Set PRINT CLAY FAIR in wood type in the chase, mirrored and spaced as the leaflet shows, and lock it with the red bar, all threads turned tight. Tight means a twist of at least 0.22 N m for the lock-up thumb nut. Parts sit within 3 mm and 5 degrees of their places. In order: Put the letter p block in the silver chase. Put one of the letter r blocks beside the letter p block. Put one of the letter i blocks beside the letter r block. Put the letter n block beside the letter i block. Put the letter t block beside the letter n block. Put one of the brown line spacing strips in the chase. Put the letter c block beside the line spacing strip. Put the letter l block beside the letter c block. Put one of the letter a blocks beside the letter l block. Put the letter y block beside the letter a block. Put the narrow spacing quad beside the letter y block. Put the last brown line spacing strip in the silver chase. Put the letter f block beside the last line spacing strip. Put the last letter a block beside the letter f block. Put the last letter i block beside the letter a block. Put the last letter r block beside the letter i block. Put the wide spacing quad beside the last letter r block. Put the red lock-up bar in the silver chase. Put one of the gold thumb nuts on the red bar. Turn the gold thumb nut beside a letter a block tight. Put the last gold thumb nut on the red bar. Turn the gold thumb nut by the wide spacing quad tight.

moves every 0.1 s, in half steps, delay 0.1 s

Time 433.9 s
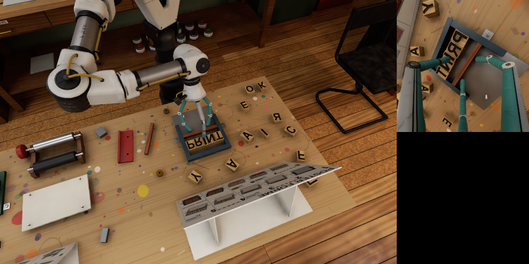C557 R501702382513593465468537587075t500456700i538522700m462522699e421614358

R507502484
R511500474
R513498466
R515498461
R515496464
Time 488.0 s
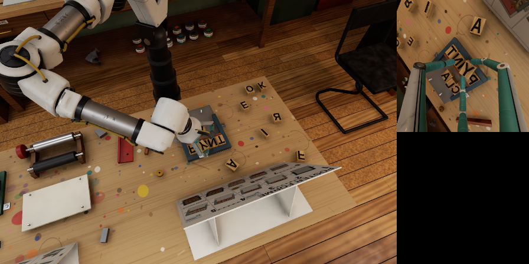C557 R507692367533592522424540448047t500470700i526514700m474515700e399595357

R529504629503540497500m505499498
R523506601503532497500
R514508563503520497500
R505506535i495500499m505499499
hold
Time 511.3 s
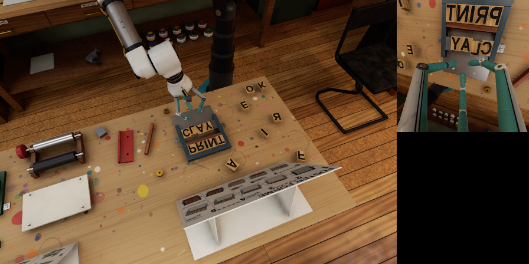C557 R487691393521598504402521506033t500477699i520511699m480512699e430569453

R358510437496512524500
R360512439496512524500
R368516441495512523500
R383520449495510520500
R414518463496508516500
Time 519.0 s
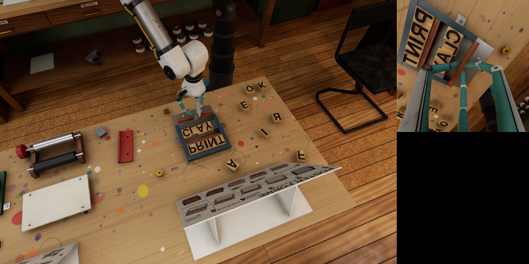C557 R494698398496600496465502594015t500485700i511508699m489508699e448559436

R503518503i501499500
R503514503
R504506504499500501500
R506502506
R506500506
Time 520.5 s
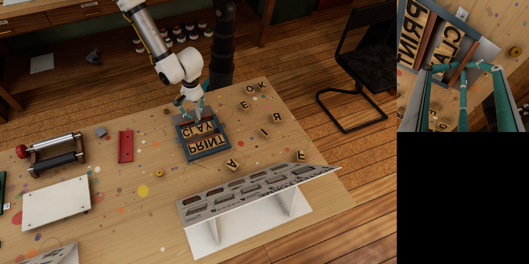C557 R495704398505600498465504594016t500485700i512508699m489508699e447562436

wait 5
R500500503
hold
hold
Rt500501500
Rt500501500i500501500m501500500
Rt500499500i501501500m499501500
R502496504t500498500i502501500m498501500
Rt500497500i503501500m497501500
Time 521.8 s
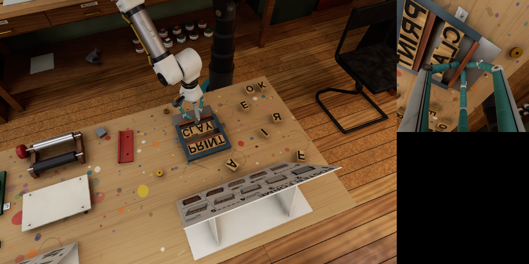C557 R495705398505600498465504594019t500483700i513509699m488509699e447563436

Rt500495500i504502500m496502500
Ri504502500m495502500
Ri503501500
hold
R500498503m499500500
R500494503
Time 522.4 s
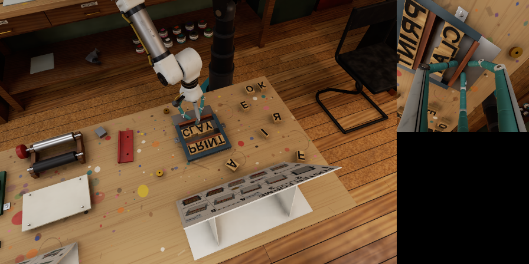C557 R495704398505600498465504594030t500478700i518511699m482511699e447562436

R500488503t500500499
R501480501499500501500
R503474503494500500500
R500476503486502498500
R499482504471502492500
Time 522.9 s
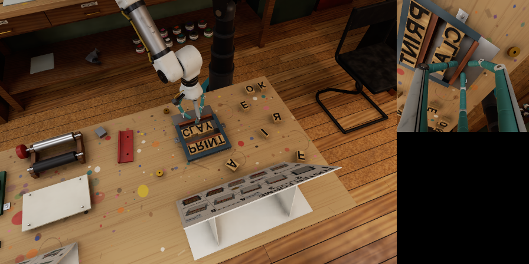C557 R495701397505600495465507594030t500478699i518511699m482511699e446559438

R499488507460502490500t500494500i506503500m494503500e505462518
R500490511457500487500t500488500i511506500m489506500e496472521
R505494513461500488500t500484500i514508500m486508500e471502528
R505502510471500489500t500484500i514508500m485508500e464526524
R504510504480500495500e469534512
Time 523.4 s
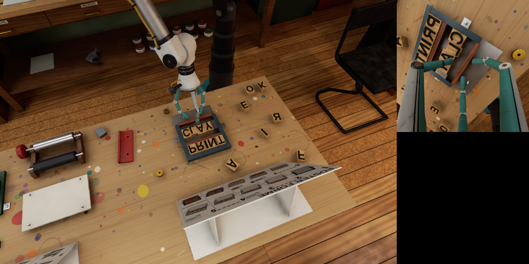C557 R495700397512594469467533589064t500461699i533519699m467519699e443556443

R501514501
R504514498
R504510493
R509504484
R512500473
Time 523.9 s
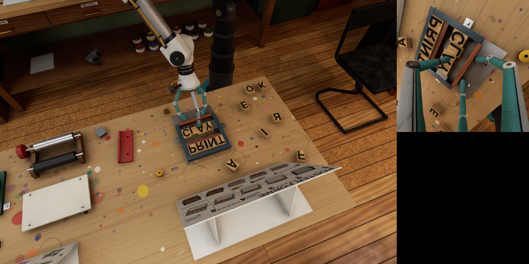C557 R496702395513593465468537587075t500456699i537522699m462522699e441560443

R517498464
R517498459
R519500460
R515498464499500499500
R512498473
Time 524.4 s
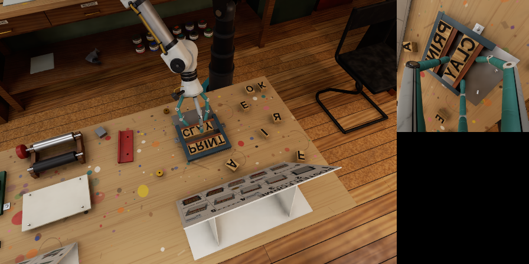C557 R499702387513593465468537587075t500456699i538522699m461522699e445561439

R509498481
R507498487
hold
hold
hold
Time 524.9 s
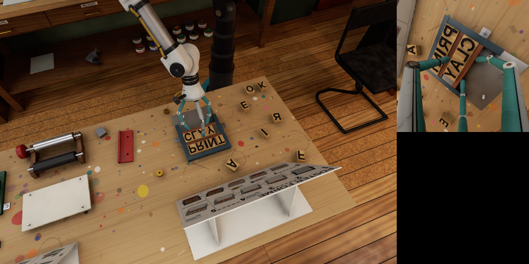C557 R500702384513593465468537587075t500456699i538522699m461522699e445562437

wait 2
R500488508
R499474510
R503458508500502500500
R510448504501506499500t500503500i498498500m502499500
R532456492507520496500t500505500i496497500m504498500
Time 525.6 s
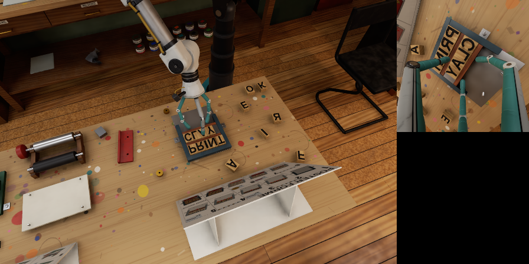C557 R500696384513593465470537588072t500458699i537521699m462522699e445558440

R557470480513534493500
R591486468517554488500t500505500i496498500m504498500
R616496456521570487500i497498500m504498500
R633500450522582485500t500504500i495497500m505497500
R640500448524588487500t500513497i483490496m517490496
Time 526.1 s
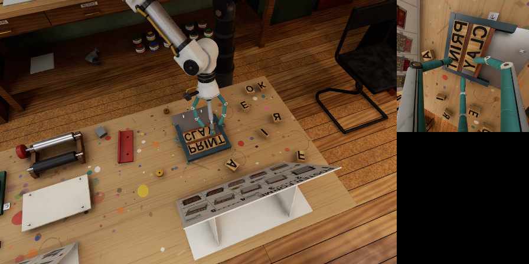C557 R520694377507596473512526596056t500465699i530517699m470518699e449568431

R643498451522590488500t500503500i497498500m503498500
R644498452520592491500t500496501i505503501m496503501
R643498454517592494500t500492502
R644498455515592495500
R643498457514592497500e644650449
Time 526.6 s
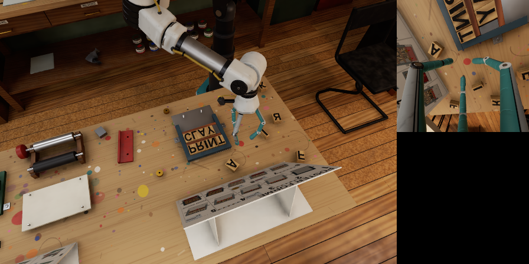C557 R548694366500599485569511571058t500464700i531518699m470518699e466600415

R643498459514592500500e666626459
R645496461511592503500
R646496462509592505500
R645496464507588507500
R636496467506582508500
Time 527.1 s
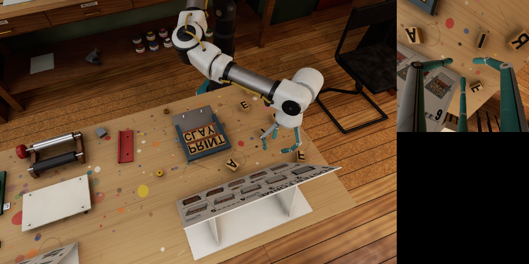C557 R577695358492600498598508516058t500464700i531518699m469518699e503621409

R611496473503568508500
R582498481499552507500
R546498489497530506500
hold
R506498500497506500500
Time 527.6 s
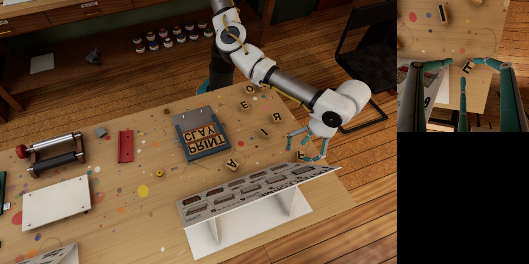C557 R591695355487599503598513488058t500464700i531518699m469518699e529620410

R500498503
hold
hold
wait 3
R497494503
hold
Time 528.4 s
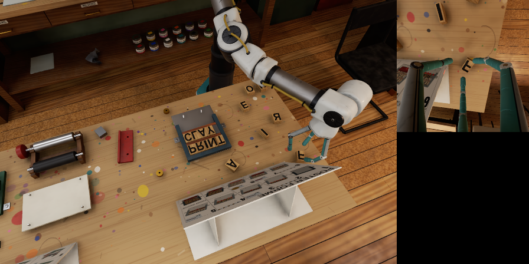C557 R591695355488599502598512486058t500464700i531518699m469518699e529620410

hold
R499496504
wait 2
R496504504
R494514506
R493530504
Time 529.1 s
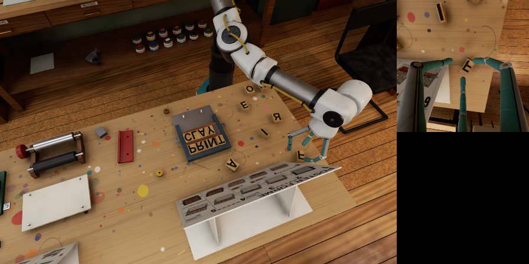C557 R590696355488599502598512486058t500464700i531518699m469518699e528620410

R494540503
R496538504
R499530504t500503500i498499500m502498500
R499518504t500505499i494497499m505496499
R500506503t500514497i483490496m516490496
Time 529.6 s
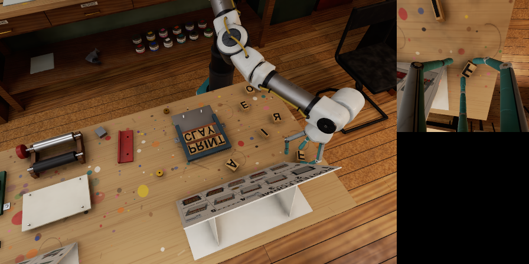C557 R590703355488599502598512486053t500467699i529516699m472516699e529623411

R501500501t500502500i498499500m502499500
Rt500505499i492497499m508497499
R502496504t500496501i500503501m501503501
Rt500498501m501502501
Ri499503501m501503501
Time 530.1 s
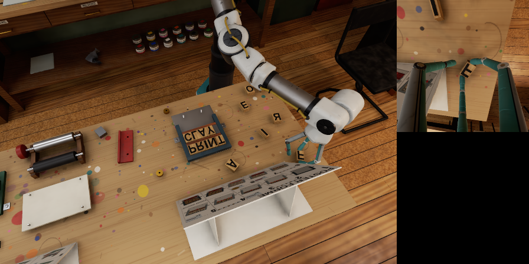C557 R590703355488599502598512486046t500471699i527514699m473514699e530623411

hold
R500494503
R500488503m502500500
R499466504
R499448504i498499500m503499500
R497440503
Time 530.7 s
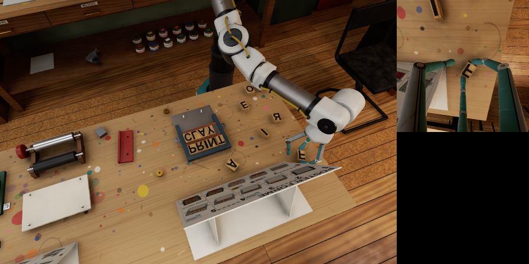C557 R590701355488599502598512487048t500470699i527516700m473516700e529622411

R499446504i497499500m503499500
R499462504i497499499
R499476504m503499499
Ri497499499
Ri497499499m503498499
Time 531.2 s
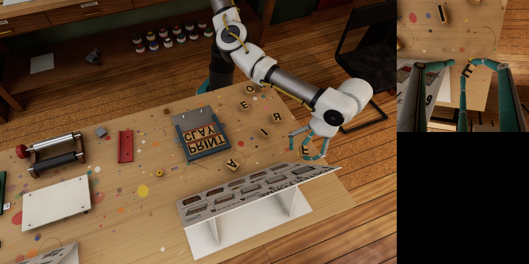C557 R590693355488599502598512486047t500470699i527515700m474515700e528619410

Ri496499499
Ri496499499
hold
hold
R492496506500498500500m504500499
R479494510500496500500
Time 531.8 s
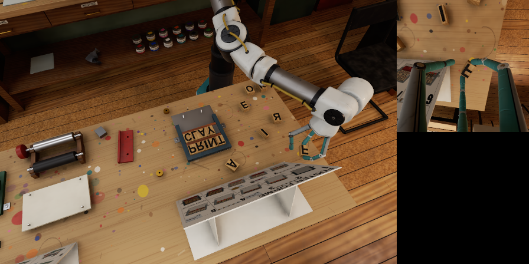C557 R590693355488599502598512487047t500470699i526515699m474514700e528619410

R448494520500494500500
R416494531499490499500i496499499m504500499
R382496540499486499500
R360496549501482499500
R347496554503482500500m505500499
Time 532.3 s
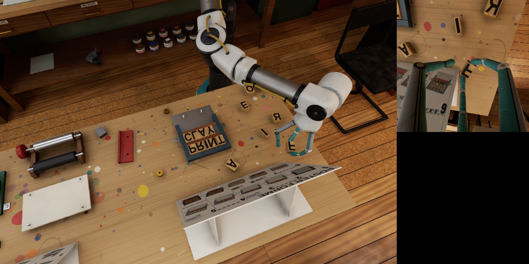C557 R573693360488599500599512494047t500470699i526515699m474515700e505620408

R343496555503480500500
R343496555503480500500m505499499
R343496555503480500500
R343494555503480500500i495499500
R343494555501480501500
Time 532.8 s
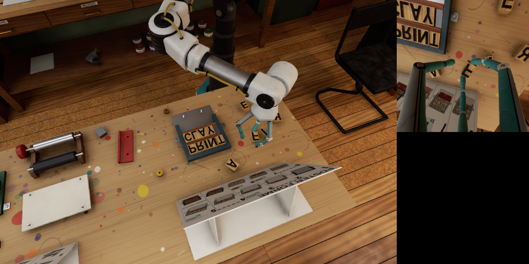C557 R541693370489599498599512508047t500470699i526515699m474515699e472606413

R343494555501480501500
R344494557503482500500
R344494554503482500500e430350566
R344496554501482499500i495500499e441366571
R343498555501482499500e445388575
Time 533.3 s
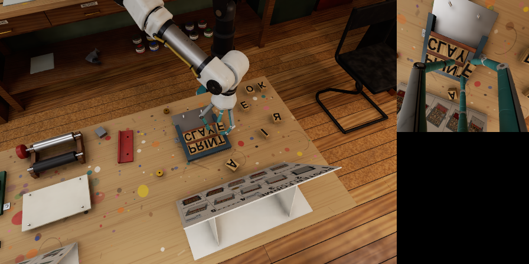C557 R507693382488599497597512523047t500470699i526515700m474515699e454574426

R344498554500482500500i495500498m505499499
R356502551501482501500
R375506544501484501500
R409508535
R440508523500492500500m506499499
